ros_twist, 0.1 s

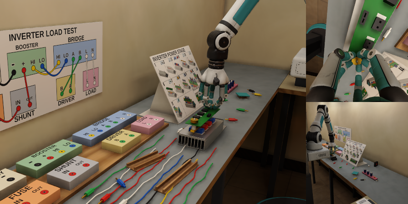R 418 374 105, 0 0 -100, 83 -55 0, 21, tips 0 -19 146, 16 -9 146, 12 13 146, -6 18 146, -18 -4 147. Base. Camera 37 1657 523, 43 -85 -30, -89 -46 5

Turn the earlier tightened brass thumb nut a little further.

twist: {linear: {x: 0.000, y: 0.000, z: 0.000}, angular: {x: 0.00, y: 0.00, z: 0.00}}
gripper: {position: 0.022}
thumb: {thumb_x: 0.000, thumb_y: -0.020, thumb_z: 0.005}
index: {index_x: 0.020, index_y: -0.021, index_z: 0.010}
middle: {middle_x: 0.021, middle_y: 0.015, middle_z: 0.010}
ring: {ring_x: -0.002, ring_y: 0.034, ring_z: 0.011}
little: {little_x: -0.033, little_y: 0.005, little_z: 0.010}
cmd_vel: {linear: {x: 0.000, y: 0.000}, angular: {z: 0.00}}
